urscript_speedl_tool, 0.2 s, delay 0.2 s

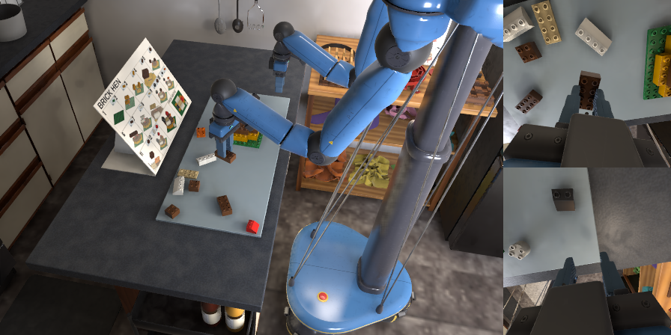R 127 922 1382, 0 100 0, 19 -1 98, 41. L -68 902 983, -1 100 0, 56 1 83, 24. Base. Camera 1910, 1 71 71, 100 -2 0

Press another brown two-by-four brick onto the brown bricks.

speedl(in_tool([0.000, 0.000, 0.000, 0.00, 0.00, 0.00]), a=5) # right
rq_move(143) # right
speedl(in_tool([0.013, 0.244, -0.021, -0.01, 0.01, -0.51]), a=5) # left
rq_move(255) # left
set_base([0.000, 0.000, 0.00])
